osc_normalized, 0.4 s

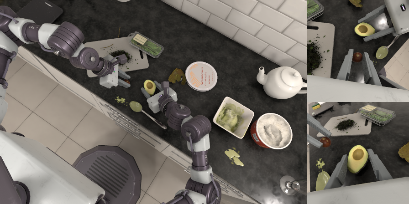R 534 -6 18, 36 78 -51, 90 -43 -1, 54. L 487 67 54, 33 -47 -82, -82 -58 1, 26. Camera 234 -170 789, 31 13 -94, 55 -84 6

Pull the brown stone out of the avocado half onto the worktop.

[0.003, 0.000, -0.002, 0.000, 0.000, 0.000, 0.15, -0.012, 0.025, -0.194, 0.000, -0.001, 0.009, 0.63]
